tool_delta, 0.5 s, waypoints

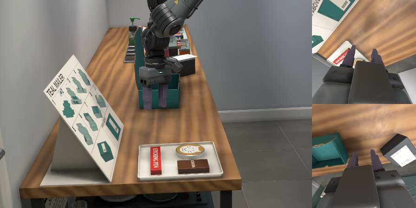R -7 444 2102, 0 100 0, 7 0 100, 40. L -26 488 1454, -5 100 -6, 77 8 63, 50. Base. Camera 607, -2 32 95, 100 5 0

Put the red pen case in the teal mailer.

R500500500 L380399528493504567500 B500500500
